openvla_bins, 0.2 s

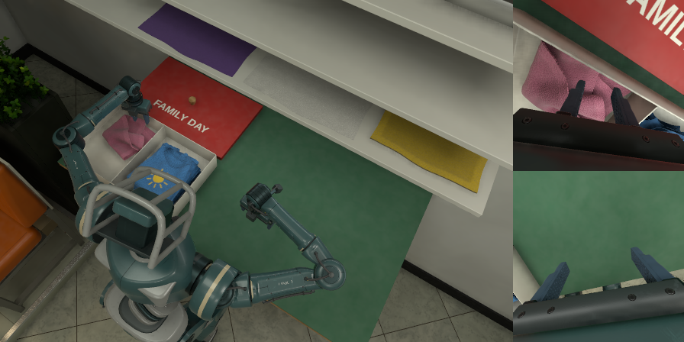R 1 159 1337, -3 41 91, 80 55 -22, 101. L -489 -219 1627, -6 49 87, 97 24 -7, 43. Base. Camera 1420, 5 -49 -87

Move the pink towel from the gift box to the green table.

128 128 128 128 128 128 233 128 130 135 127 138 147 100 128 128 128
